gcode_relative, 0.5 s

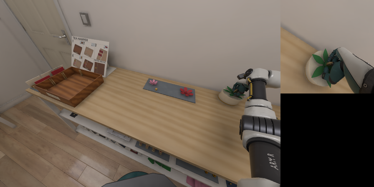R 505 -753 70, 1 0 -100, 82 -57 1, 9, tips 18 29 106, 18 63 108, 6 44 69, -10 41 61, -22 40 55. Base. Camera 160 -21 506, 70 -14 -70, -17 -98 3

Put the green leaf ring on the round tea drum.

G91 G1 X0.7 Y-0.5 Z3.3 A0.0 B0.0 C0.0 S16.6
M100 (thumb) -1.4 -5.4 0.1
M100 (index) -1.3 6.3 1.5
